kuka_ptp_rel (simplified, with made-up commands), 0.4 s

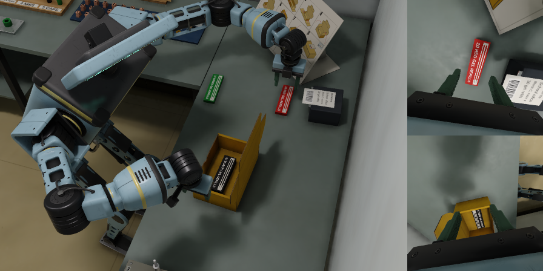R joints 149 44 -108 99 -62 80 -41, 518 -198 986, -1 21 -98, -100 -4 1, 62. L joints 125 50 -91 71 -88 93 -62, 606 399 895, -1 -1 -100, 99 11 -1, 62. Torso joints 344. Base. Camera 890 -834 2229, -28 54 -80, 91 41 -4

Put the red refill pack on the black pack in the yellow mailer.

L: PTP_REL {A1 -5.28, A2 -0.37, A3 -0.59, A4 -0.66, A5 -1.75, A6 -5.46, A7 -0.33}
